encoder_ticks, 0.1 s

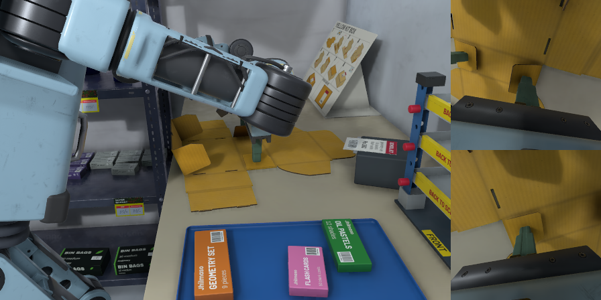R joints 81 20 -82 82 64 -75 88, 516 -57 20, 7 14 -99, 46 88 16, 0. L joints 75 5 -42 50 49 -94 2, 593 98 48, -10 -19 -98, 43 88 -21, 0. Torso joints 459. Base. Camera -72 -806 454, 50 77 -40, 82 -56 -5
2973,2278,1114,2977,2777,1197,3054,0,2906,2107,1567,2616,2602,974,2069,0,459,0,0,2048

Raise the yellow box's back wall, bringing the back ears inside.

2978,2271,1119,2962,2795,1182,3040,0,2892,2092,1545,2616,2573,995,2088,1,459,0,0,2048
